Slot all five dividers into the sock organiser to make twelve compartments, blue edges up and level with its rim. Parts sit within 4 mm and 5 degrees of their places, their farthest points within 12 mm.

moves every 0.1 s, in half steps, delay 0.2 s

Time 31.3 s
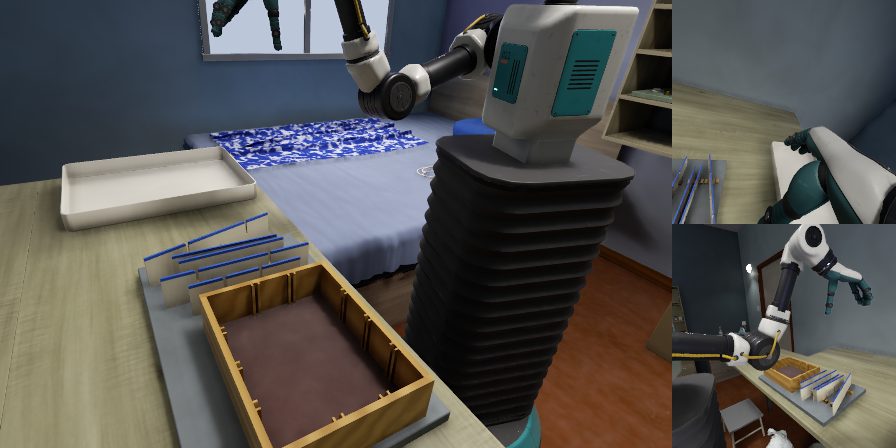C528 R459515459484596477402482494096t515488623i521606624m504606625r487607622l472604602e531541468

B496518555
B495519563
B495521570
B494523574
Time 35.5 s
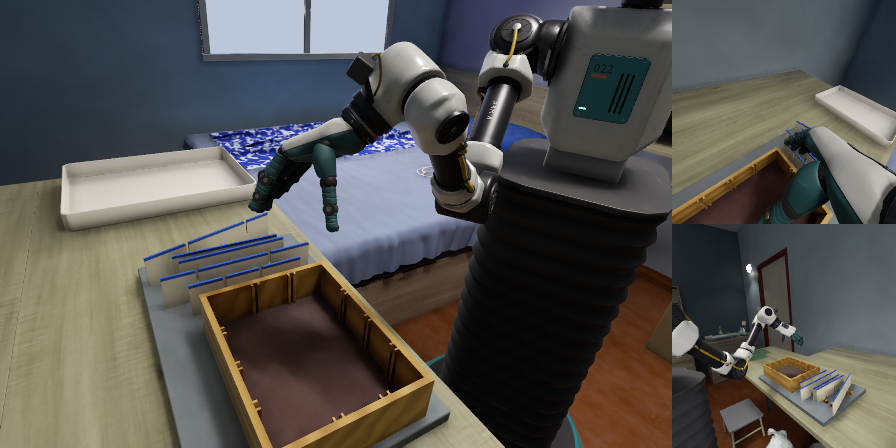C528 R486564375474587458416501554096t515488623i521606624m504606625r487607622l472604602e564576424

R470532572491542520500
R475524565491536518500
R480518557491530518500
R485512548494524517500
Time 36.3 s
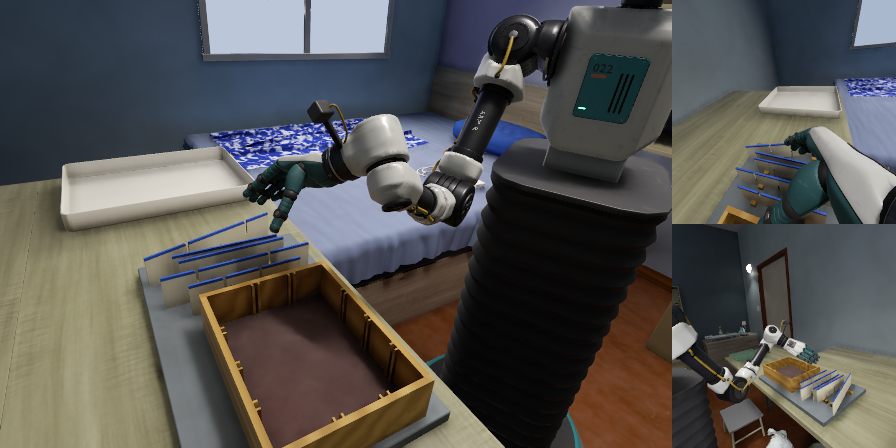C528 R473575401437572470453495588096t515488623i521606624m504606625r487607622l472604602e563585442

R502496501
hold
hold
hold
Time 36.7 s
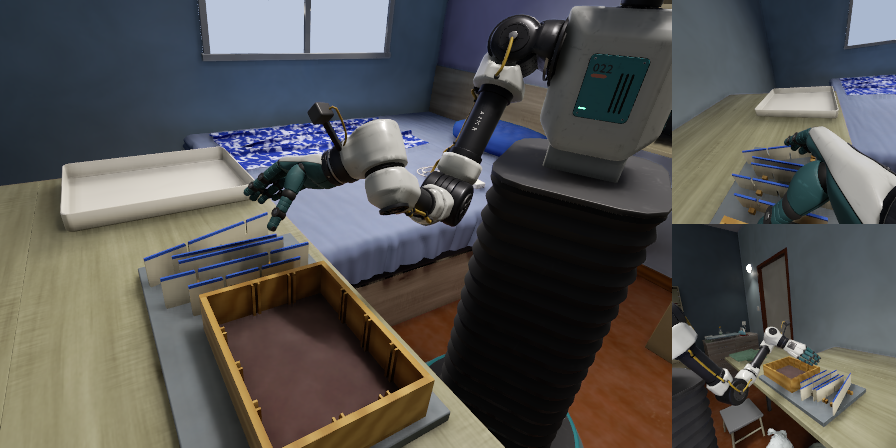C528 R473576403435571471454495589096t515488623i521606624m504606625r487607622l472604602e562586443

hold
R504494501
R506492500
hold
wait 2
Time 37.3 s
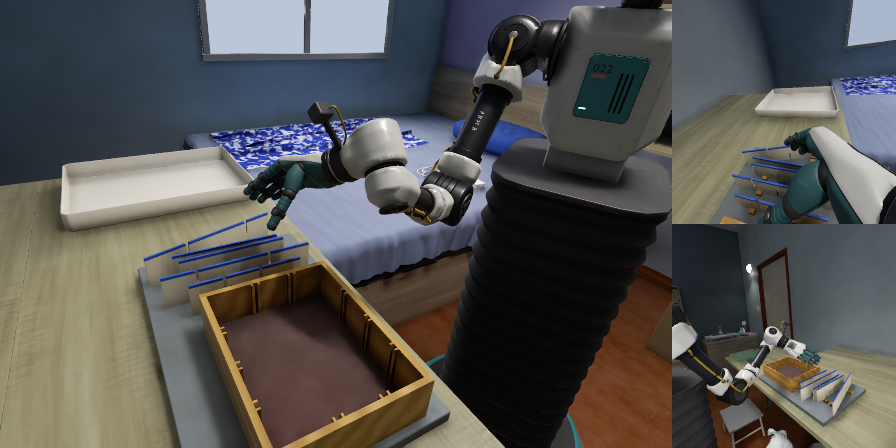C528 R473575403436571471454495589096t515488623i521606624m504606625r487607622l472604602e563586443

hold
Rr500497501
R504496501i501500500m501500500r500476499l501488505
Ri502500500m502500500r501442481l504457504
Rr502439455l507437481
Ri502500500r503460449l506449456
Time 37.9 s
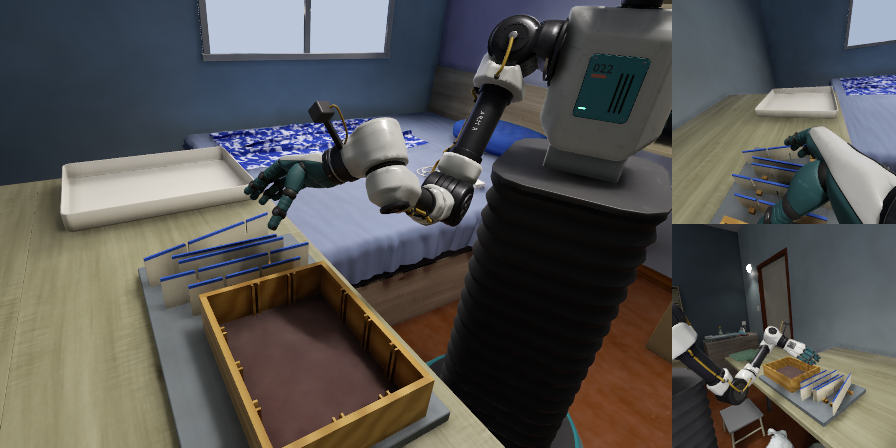C528 R473575403436571471454495589096t515488623i522605624m505606625r487579620l473589608e563586442

Rl503476456
Rl500498474
Rl500500494
Rt500508501i500489501m500492500r500501496l500501497
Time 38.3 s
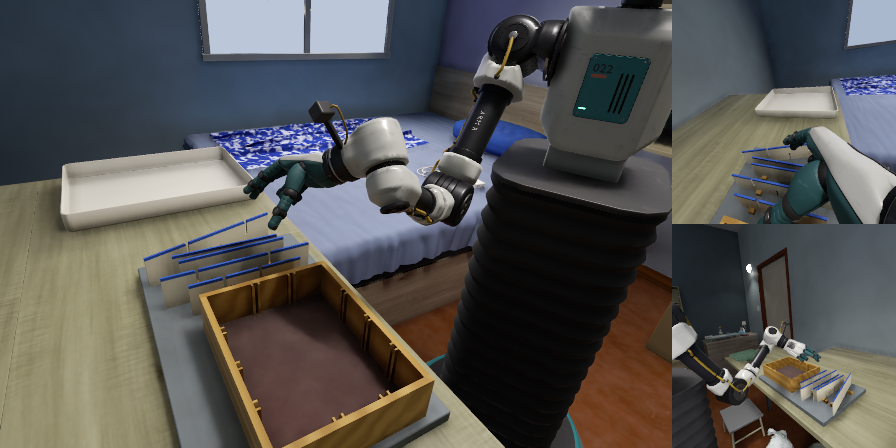C528 R473575403436571471454495589096t515488623i524605624m506606625r490539570l478538563e563586442

R500500500501500496500t500512501i500485501m500488500
R499504497505500491500t500512501i500486500m500488500
R497506497507500487500t500512500i500489500m500488500
R497510497507500487500t500513500i500488500m500488500
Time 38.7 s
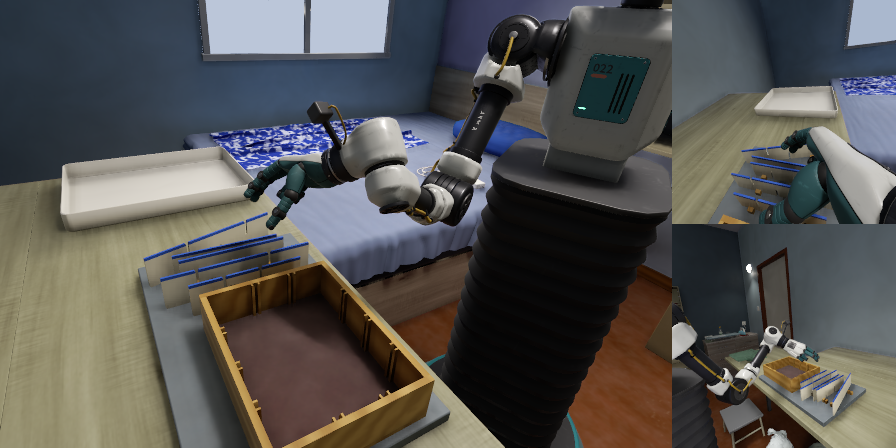C528 R473576403437572471454495589083t515497624i524593626m506597625r490540566l478539560e562585442

R495512496509500486500t500513500i500487500m500488500
R496514494510500482500t500512500i500488500m500488500
R496514494511500481500t500511500i500488500m501488500
R494516494512500479500t500510500i500488500m501488500
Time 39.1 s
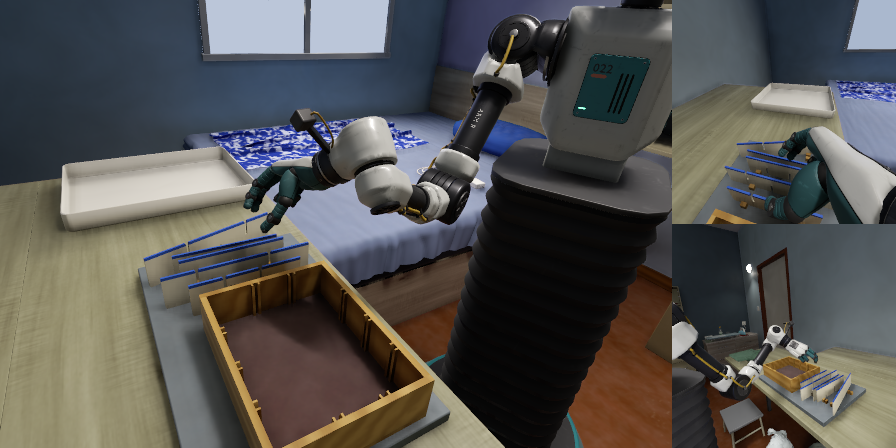C528 R472580402446581477454495588051t515513624i524577625m506581625r490540566l478539560e559582439

R494518494512500479500t500509500i500489500m500488500
R493516495511500481500t500509500i500494500m500489500
R493516495511498481500t500510500i500496500m500494500
R491516495514498479500t500504500m500496500
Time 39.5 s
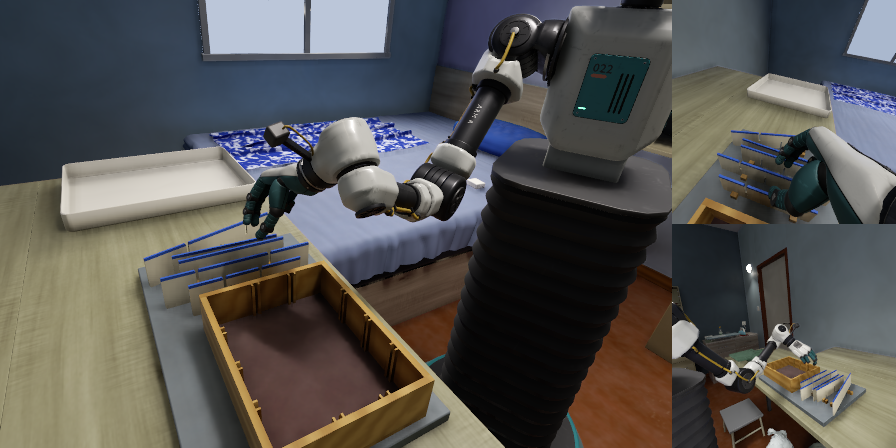C528 R470584401459590484453494588026t515524624i524564626m506566626r490540566l478539560e554578435

R492518493514500479500t500504500
R494518494511500481500t500503499i500498499m500496499l501500499
R494518494511500481500t500501500i500500499m500499500
R494516494512500479500t500501500i500501500
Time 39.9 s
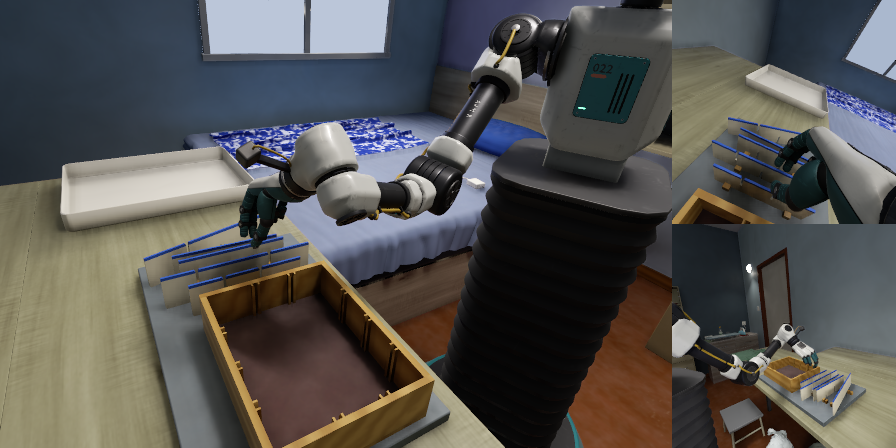C528 R469589399474596493451493587017t515531624i524562625m506562625r490540566l478539560e550573431

R494516494511500481500
R495514496510500482500
R495512496509500486500
R495510496507500487500i500499500
